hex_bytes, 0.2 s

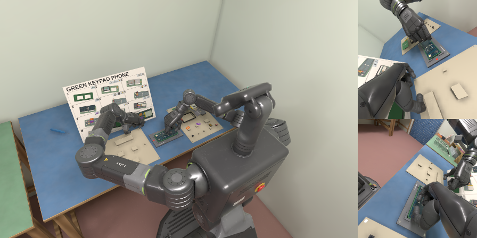R 54 984 788, 5 100 -8, -84 0 -54, 4, tips 17 33 106, 18 61 108, 6 44 74, -10 40 66, -22 39 60. L -153 983 785, 0 100 0, -79 0 -61, 29, tips 16 -16 107, 16 -78 108, 6 -44 74, -10 -40 66, -22 -39 60. Base. Camera 1015, 6 74 67, 100 -9 0

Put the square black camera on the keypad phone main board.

90D62882F7FD7837EFF428008008008008008008008008008008008008008008008027FC7FF800800800B08800800800800800800800800800800800800800800800800800800
